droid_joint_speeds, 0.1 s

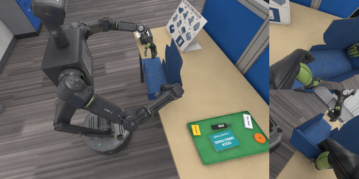R joints 46 23 -37 70 75 -86 -69, 522 -134 817, 1 -1 -100, -5 100 -1, 5, tips 16 39 123, 21 59 125, 4 58 124, -12 56 121, -28 56 109. L joints 51 54 -59 79 109 -57 27, 515 220 874, -35 -76 -55, -90 10 42, 60, tips 15 -9 124, 21 -84 125, 4 -84 125, -13 -84 122, -28 -86 109. Torso joints 413. Base. Camera 282 -646 1664, 5 58 -81, 98 -19 -7

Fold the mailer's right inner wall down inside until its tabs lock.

[0.00, 0.00, 0.00, -0.01, 0.00, 0.00, 0.00, 1.00, 0.000, 0.000, 0.000, 0.000, 0.000, 0.000, 0.000, 0.000, 0.000, 0.000, 0.000, 0.000, 0.000, 0.000, 0.000, 0.00, 0.00, 0.00, -0.01, 0.00, 0.00, 0.00, 0.38, 0.000, 0.000, 0.000, 0.000, 0.000, 0.000, 0.000, 0.000, 0.000, 0.000, 0.000, 0.000, 0.000, 0.000, 0.000, 0.000, 0.000, 0.000, 0.00]
